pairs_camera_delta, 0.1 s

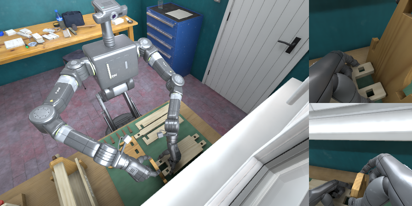R -3 275 660, 58 14 80, 59 61 -53, 36, tips 15 11 124, 14 79 125, 6 45 63, -10 43 56, -22 42 51. L 58 338 806, -45 79 41, -60 -61 52, 56, tips 15 1 125, 15 -95 126, 6 -45 63, -10 -43 56, -22 -42 51. Base. Camera 880, 1 -66 -75

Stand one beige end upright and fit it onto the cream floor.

R: position x=+0 y=+0 z=+2 rotation rx=+0.1 ry=-0.2 rz=+0.0 grip=-15 thumb thumb_x=+1 thumb_y=+22 thumb_z=-3 index index_x=+2 index_y=-20 index_z=-4 middle middle_x=+0 middle_y=+0 middle_z=+0 ring ring_x=+0 ring_y=+0 ring_z=+0 little little_x=+0 little_y=+0 little_z=+0 | L: position x=-3 y=+2 z=-1 rotation rx=+0.0 ry=-0.1 rz=-0.1 grip=-15 thumb thumb_x=+2 thumb_y=-19 thumb_z=+1 index index_x=+1 index_y=+17 index_z=+2 middle middle_x=+0 middle_y=+0 middle_z=+0 ring ring_x=+0 ring_y=+0 ring_z=+0 little little_x=+1 little_y=+1 little_z=+0
